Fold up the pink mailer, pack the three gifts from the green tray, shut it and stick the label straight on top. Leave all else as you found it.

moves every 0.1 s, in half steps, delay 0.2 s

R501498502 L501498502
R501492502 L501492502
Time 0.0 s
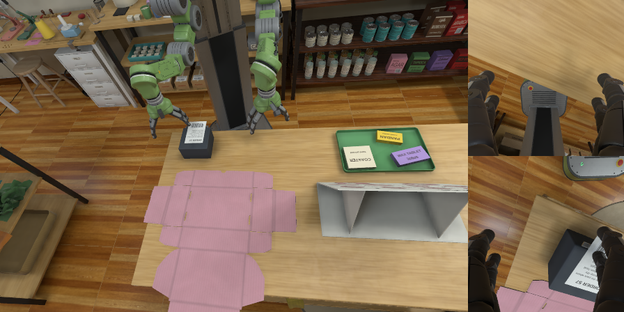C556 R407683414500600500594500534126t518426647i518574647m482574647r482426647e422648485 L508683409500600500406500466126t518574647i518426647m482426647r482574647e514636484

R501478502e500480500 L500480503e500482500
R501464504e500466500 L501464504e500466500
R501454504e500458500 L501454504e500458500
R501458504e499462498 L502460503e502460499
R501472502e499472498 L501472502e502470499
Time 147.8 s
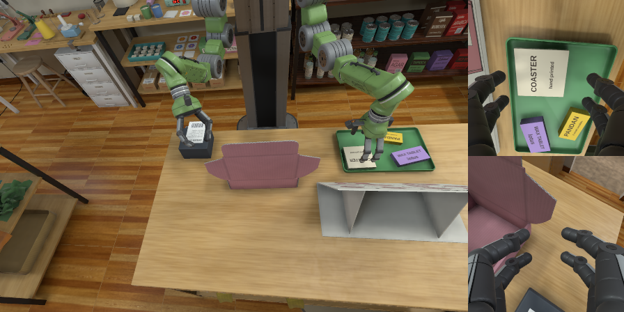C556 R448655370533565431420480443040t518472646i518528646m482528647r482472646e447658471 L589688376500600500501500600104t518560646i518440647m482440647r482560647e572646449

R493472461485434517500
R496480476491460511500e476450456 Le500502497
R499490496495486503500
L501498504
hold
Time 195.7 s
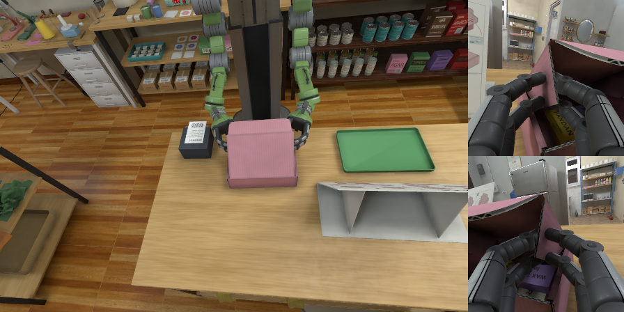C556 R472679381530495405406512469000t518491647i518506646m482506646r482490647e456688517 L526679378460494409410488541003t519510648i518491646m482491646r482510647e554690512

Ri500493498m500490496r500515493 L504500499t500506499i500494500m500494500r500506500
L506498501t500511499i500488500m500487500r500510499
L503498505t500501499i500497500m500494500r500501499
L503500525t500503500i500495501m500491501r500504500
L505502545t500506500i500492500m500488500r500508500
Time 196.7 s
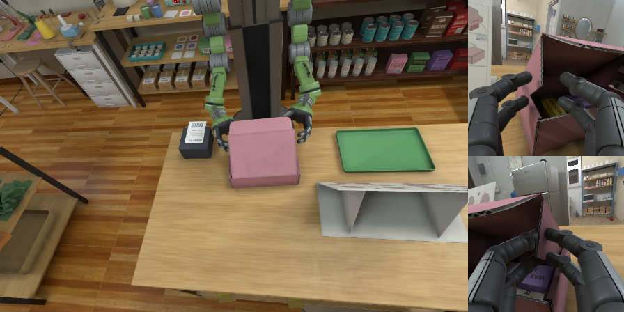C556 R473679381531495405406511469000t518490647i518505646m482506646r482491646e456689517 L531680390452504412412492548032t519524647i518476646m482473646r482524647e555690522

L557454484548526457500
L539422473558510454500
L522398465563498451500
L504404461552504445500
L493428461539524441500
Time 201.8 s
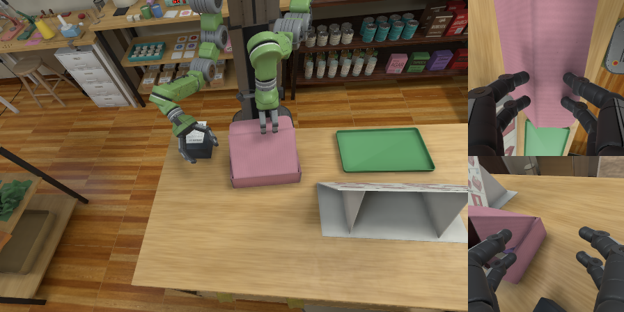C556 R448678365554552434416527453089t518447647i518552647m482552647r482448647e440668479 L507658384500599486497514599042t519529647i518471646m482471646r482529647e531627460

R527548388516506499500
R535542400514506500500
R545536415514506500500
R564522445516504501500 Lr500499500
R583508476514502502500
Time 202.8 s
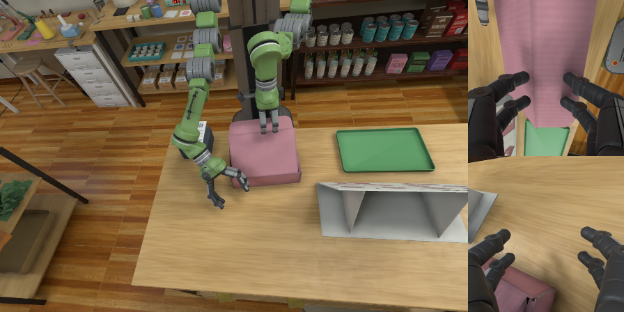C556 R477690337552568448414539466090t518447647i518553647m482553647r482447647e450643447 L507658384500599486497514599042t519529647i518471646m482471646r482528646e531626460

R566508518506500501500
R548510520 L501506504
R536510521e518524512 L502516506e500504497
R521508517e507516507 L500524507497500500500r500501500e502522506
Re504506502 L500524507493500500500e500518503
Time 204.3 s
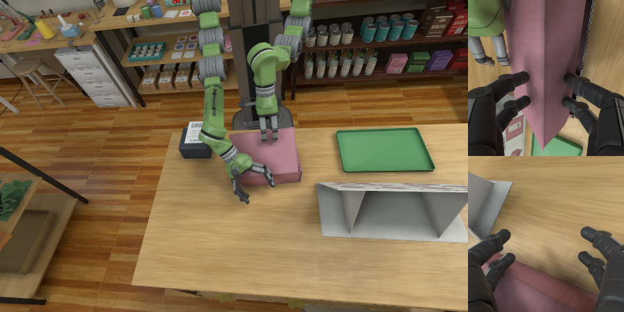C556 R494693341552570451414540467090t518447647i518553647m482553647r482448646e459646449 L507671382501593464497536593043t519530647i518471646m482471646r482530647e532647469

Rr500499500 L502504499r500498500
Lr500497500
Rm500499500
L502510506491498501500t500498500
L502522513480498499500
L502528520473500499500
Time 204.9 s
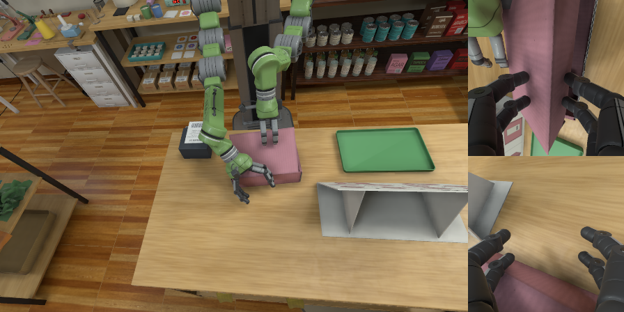C556 R494693341552570451414540468090t518447647i518553647m482553647r482447646e459646449 L507673382501593463497537593043t519529647i518471646m482471646r482530647e532648470

L502528520470500499500
L500530522470498499500i500501500m500501500r500498500
L502528523469498497500i500502500m500502500
Rr500500501 L501518519490500500500
L501502512523500501500i500503500m500503500
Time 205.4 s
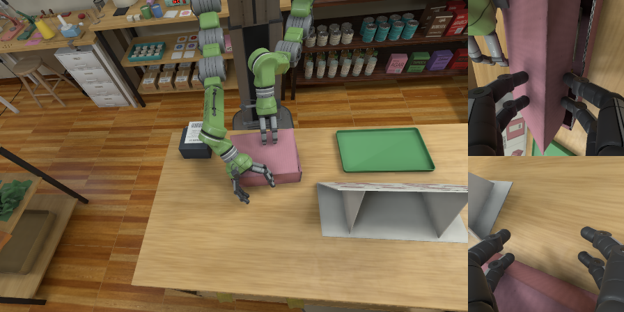C556 R494693341552570451414540468090t518447647i518553647m482553647r482447646e459646449 L507679386502581441497559581043t519529647i518469647m482469647r482528647e535665485

L500492507546500502500
Rr500501500 L501492509552500501500i500505499m500505499r500498499
L502496513550500502500t500500499m500505499r500500499
L501498516548500503500t500501500i500505499m500506499r500501500
L501508519534502503500i500505499r500502500
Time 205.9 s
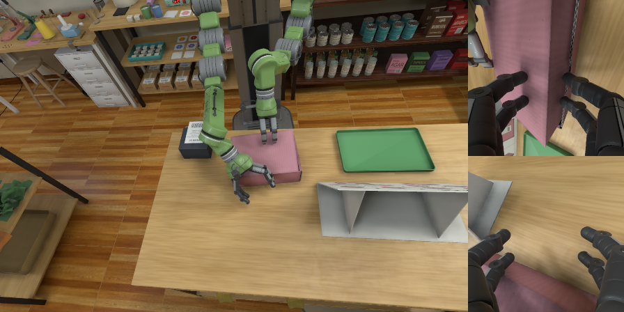C556 R494694341551571451414540468090t518447647i518553647m482553647r482447647e459647450 L507679389501596471496529596043t519528647i518469647m482470647r482527646e533650473

Rm500501500 L501520519516500501500
L501528519i500504500
L501530516i500503500m500502500
L500530514
L500528514i500502500m500501500
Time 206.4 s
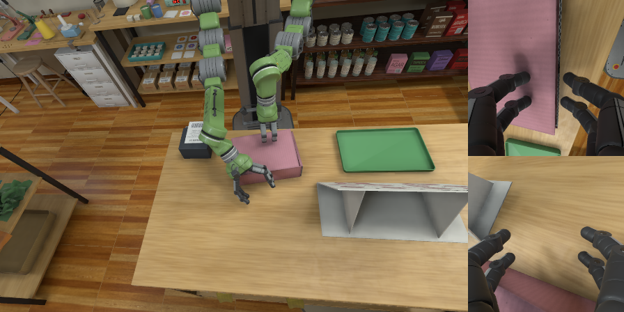C556 R494694341552570451414540468090t518447647i518553647m482553647r482447647e459647450 L507683393500599487496513599041t519529647i518472646m482473646r482529646e533646471

L500520510i500501500m500500501
hold
L501508504i500500501m500499500
Li500499500
hold
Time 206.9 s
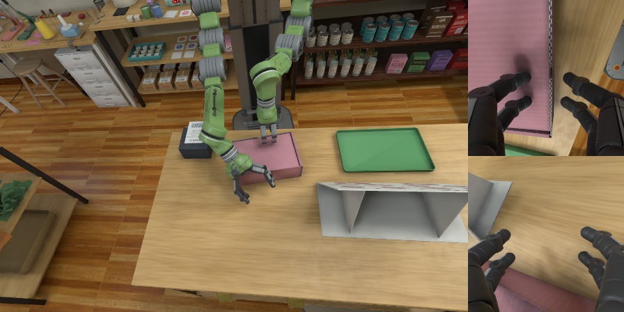C556 R494694342552570451414540468090t518447647i518553647m482553647r482447647e459647450 L507687395500599486496514599040t519529647i518473646m482472646r482529646e533649473

Lm500500501
Rt500501500m500499500 L501506502
R484486494t500507500i500495500m500493500r500506500 L501486502i500499501m500499501
R461472486t500512500i500490500m500488500r500511500 L501458502t500499500i500500501m500500501r500499500
R436452506i500489500m500488500r500511500 L519426485t500498500i500502500m500503500r500498500
R418436543t500507500i500489500m500488500r500511500 L544410465t500494499i500508498m500509498r500492499
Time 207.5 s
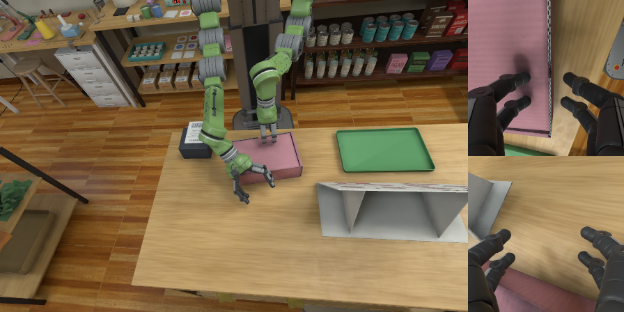C556 R490691340551570451414540468080t518453647i518549647m482548647r482452647e457644448 L507684395500599486496514599041t519529647i518472647m482471647r482529646e533646472

R409428566t500504500i500489500m500488500r500512500 L570420464497488502500t500498500i500502500m500502500r500498500
R409426568t500503500i500488500m500488500r500512500 L594442474492470506500
R442436564491488511500t500507500i500488500m500489500r500512500 L615468486489452508500
R491448557476472529500t500512500i500494500m500495500r500506500e492502520 L625482494488440511500e554516511
R535458551464458542500t500512500i500494500m500496500r500505500 L629492496486434512500
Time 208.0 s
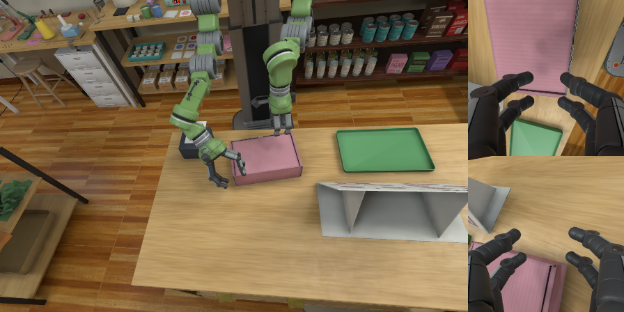C556 R469674353551570450414537465054t518462647i518532647m482530647r482469647e448647460 L526667387500598482476517596035t519526647i518475647m482475647r482526646e542635468

R563464549453450552500t500503499i500492498m500493499r500507498 L629494496486432512500
R575468548450444557500t500501500i500498500m500499500r500502500 L627494497487432509500
R578470548448442558500t500502500i500499500m500499500 L625492498487434509500
R578476548448444558500i500502500m500502500 L625492498485434510500
R583484549448444558500m500501500r500499500 L625492498485432510500
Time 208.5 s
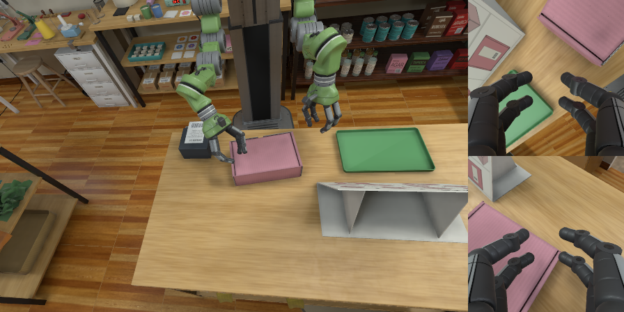C556 R483665365542569441436476427037t518472647i518525647m482525646r482475647e456655472 L560665385504596471424521561035t519526647i518475647m482474647r482526646e556639473

R592502555450444557500e522522524 L625494498485432510500e544508496
R601524561450444557500e519514528 L624492496485434510500e543506492
R607538567447444557500e517516539 L624492496487434509500e545498491
R608538568446444555500e514516544 L623490495487434509500e545490488
R575528552460460540500 L621492496485434510500
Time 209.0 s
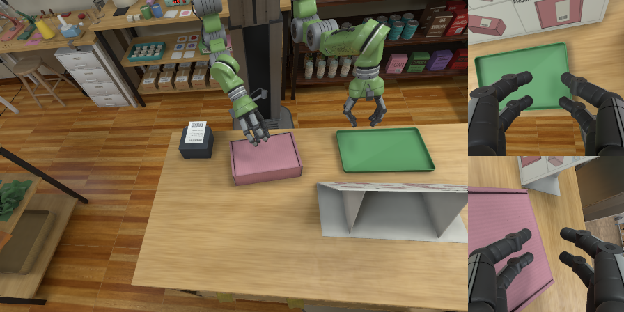C556 R509667379540561432504425434036t518474647i518526646m482526646r482474647e465665488 L594663384514593465401515502036t519526647i518475647m482474647r482526646e568639473

R530512525 L621492496485432510500
L620492494485434510500
L621490491487434509500
R497500500 L585492497489452505500
L534494500
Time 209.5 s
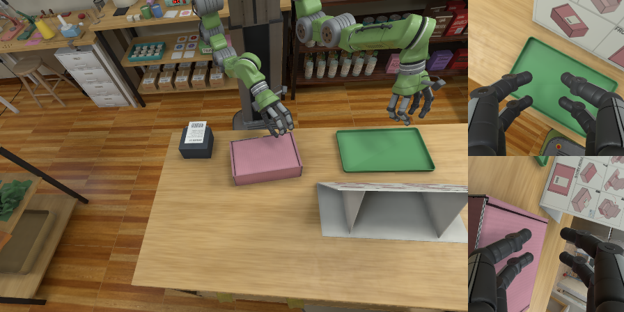C556 R519670386541556428528417451036t518474647i518526646m482526646r482474647e467669495 L628662382525591466418502443036t519526647i518475647m482474647r482526646e581633468

hold
L494496502
hold
Re510544479 L498498501500500500500
L498498501
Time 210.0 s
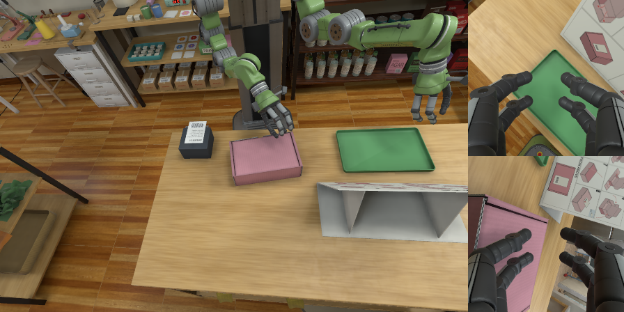C556 R519670386542556429528417451036t518474647i518526646m482526646r482474647e467669495 L633661382528590466423500436036t519526647i518475647m482474647r482526646e583632468

R498500501
R497500502
Re508546480
hold
hold
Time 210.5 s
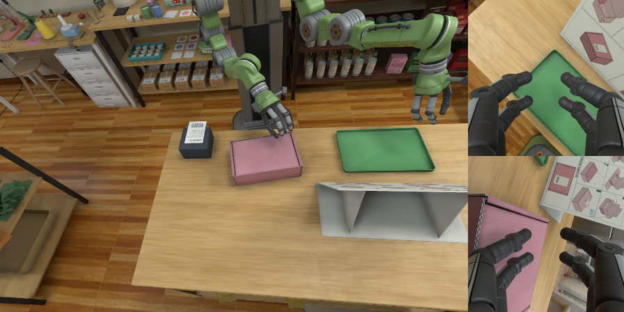C556 R519671386542556429528417451036t518474647i518526646m482526646r482474647e466669495 L633661382528590466423500436036t519526647i518475647m482474647r482526646e583632468

B499500498
B496500491
B491501478
B486501464
B482502452
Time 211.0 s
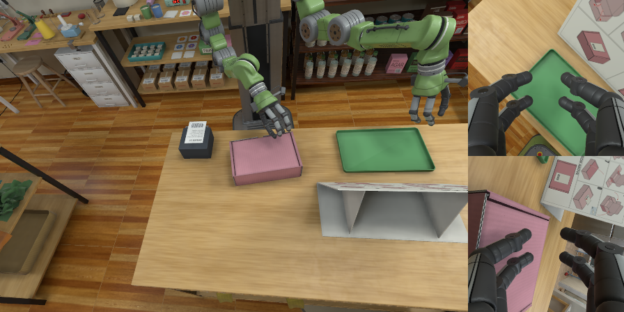C556 R512671387538557427526418450036t518474647i518526646m482526646r482474647e465669498 L626662378526590465420500439036t519526647i518475647m482474647r482526646e581632467

B478502441
B474503433
B472503427
B471504424
R500498503 B471504424
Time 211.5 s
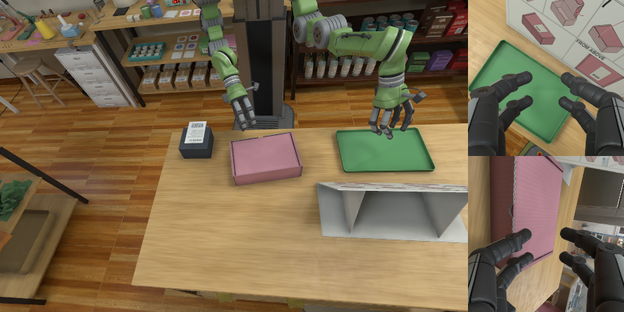C556 R481671401522556421515417446036t518474647i518526646m482526646r482474647e458669520 L590661369519590461410500457036t519526647i518475647m482474647r482526646e564632464

B472504427
R500498503498500501500 B475503432
B478503440
B481502450
B485501462
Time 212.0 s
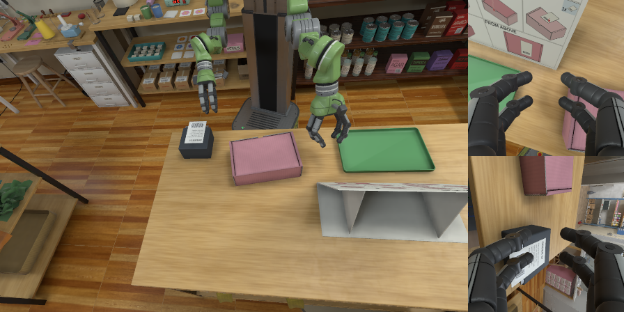C556 R445670428500556417500417444036t518474647i518526646m482526646r482474647e455669547 L541661367507590457401500484036t519526647i518475647m482474647r482526646e543632465

R500500500 B491500475
B496500489
hold
hold
hold
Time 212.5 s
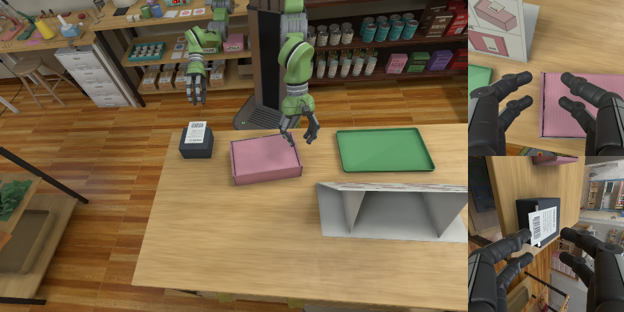C556 R438671435494556417496417444036t518474647i518526646m482526646r482474647e456669555 L530661368505590457401500490036t519526647i518475647m482474647r482526646e537632467

hold
hold
hold
hold
hold
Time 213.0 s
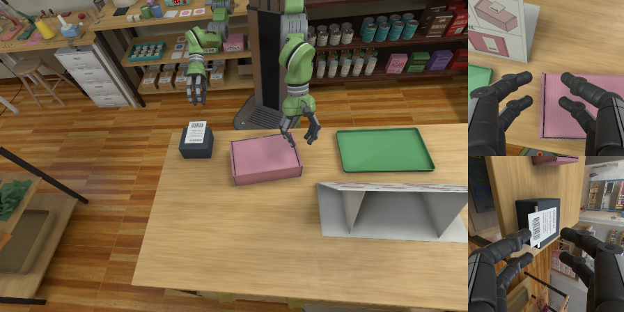C556 R438671435494556417496417444036t518474647i518526646m482526646r482474647e456669555 L531661368504590457401500490036t519526647i518475647m482474647r482526646e537632467

hold
hold
R493536497472502502500
R487572492446502503500
R485586489442502504500
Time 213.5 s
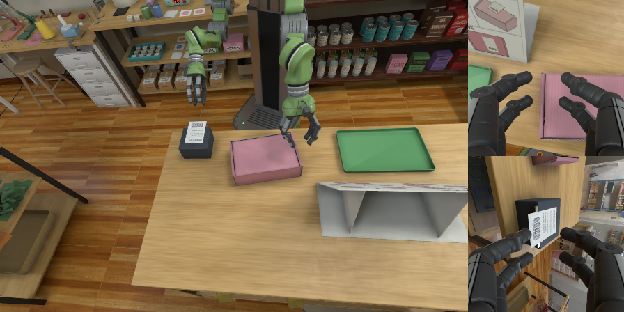C556 R437676434493546411497411454036t518474647i518526646m482526646r482474647e456672558 L531661368504590457401500490036t519526647i518475647m482474647r482526646e537632467

R486570483449504504500
R487550475463504504500
R492530467480502502500
R495510465
R497502468t500503500i500498500m500498500r500503500
